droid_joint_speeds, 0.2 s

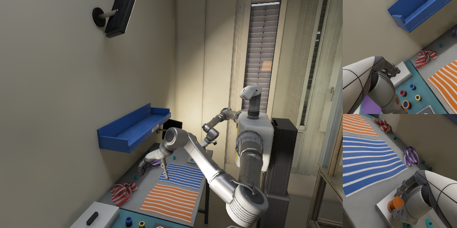R joints 35 77 -56 141 -144 61 -120, 403 -226 48, 0 0 -100, 94 35 0, 25, tips 15 30 135, 26 71 136, 5 70 136, -11 63 132. L joints -1 85 23 133 77 -81 41, 489 465 315, 0 0 -100, -100 0 0, 104, tips 9 10 133, 25 -112 135, 7 -113 135, -11 -113 131. Torso joints 754. Base. Camera 159 1179 831, 31 -91 -28, -95 -32 -1

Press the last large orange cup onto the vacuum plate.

[-0.01, -0.01, -0.01, -0.01, -0.01, -0.01, 0.00, 0.76, -0.003, -0.040, 0.004, 0.005, 0.022, 0.005, 0.000, 0.015, 0.005, 0.000, 0.005, 0.000, 0.01, 0.00, -0.01, 0.00, 0.00, 0.01, 0.00, 0.00, 0.000, 0.000, 0.000, 0.000, 0.000, 0.000, 0.000, 0.000, 0.000, 0.000, 0.000, 0.000, 0.000, 0.000, 0.000, 0.00]
